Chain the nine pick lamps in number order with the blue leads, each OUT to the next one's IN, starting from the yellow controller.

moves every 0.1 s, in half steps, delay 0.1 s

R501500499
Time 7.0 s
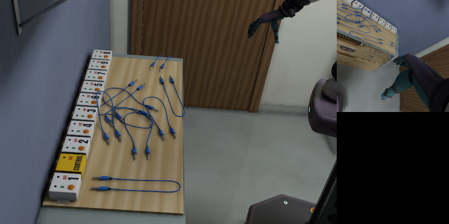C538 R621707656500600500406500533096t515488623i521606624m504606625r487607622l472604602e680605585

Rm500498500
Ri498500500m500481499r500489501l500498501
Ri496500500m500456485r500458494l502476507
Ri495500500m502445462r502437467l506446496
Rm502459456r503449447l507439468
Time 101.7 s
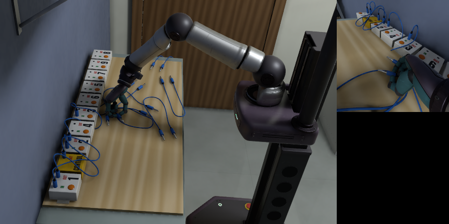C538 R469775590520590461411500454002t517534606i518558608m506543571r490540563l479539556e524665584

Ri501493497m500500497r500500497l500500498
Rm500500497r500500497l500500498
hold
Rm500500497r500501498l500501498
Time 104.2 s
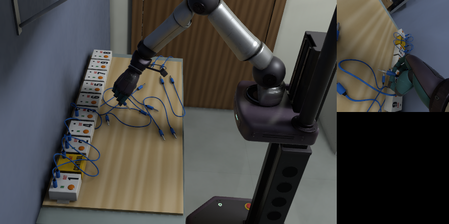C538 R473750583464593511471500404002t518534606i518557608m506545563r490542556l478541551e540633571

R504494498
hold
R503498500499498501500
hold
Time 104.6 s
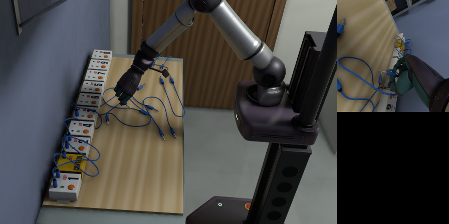C538 R473748583454588509480500402002t518534606i518557608m506545563r490542556l478541551e541631572

hold
hold
B500494500
B500485500
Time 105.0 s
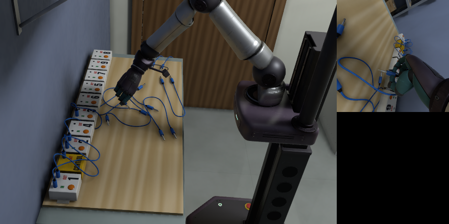C538 R473748583454588509481500402002t518534606i518557608m506545563r490542556l478541551e541632573

B500474501
B501464501
B501455501
B501448501
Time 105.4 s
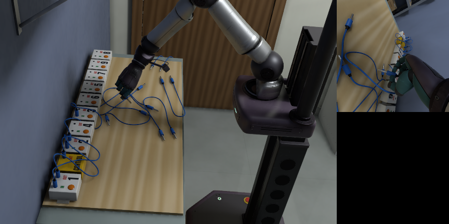C538 R473748595454588509481500402002t518534606i518557608m506545563r490542556l478541551e541632583

B501442502
B501438502
B501435502
B501434501
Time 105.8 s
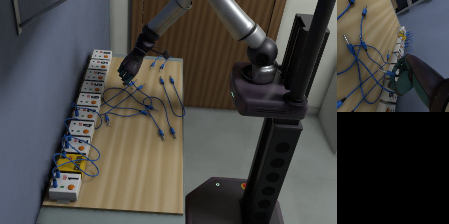C538 R474748621454588508481500402002t518534606i518557608m506545563r490542556l478541551e542632608

B501435501
B501438502
B501442502
B501447501
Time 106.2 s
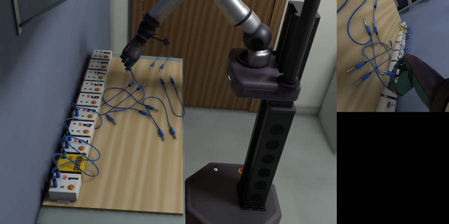C538 R474748649454588508482500402002t518534606i518557608m506545563r490542556l478541551e542632636

B501454501
B501463501
B501472501
B500482500
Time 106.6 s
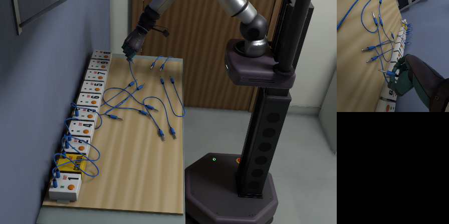C538 R474748666454588508482499402002t518534606i518557608m506545563r490542556l478541551e542632656

hold
hold
hold
hold
